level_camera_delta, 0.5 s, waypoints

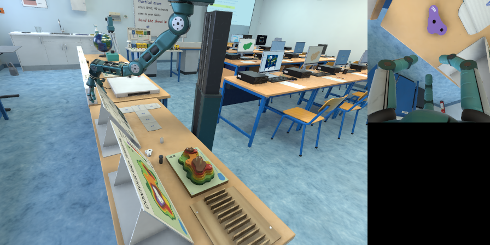R -570 503 1159, -1 99 -13, 70 -9 -71, 52, tips 0 -35 152, 30 17 152, -29 17 152. Base. Camera 1407, 3 49 87, 100 -7 0

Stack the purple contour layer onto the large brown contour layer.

R535563560515482500501t500500500i500500500m500500500
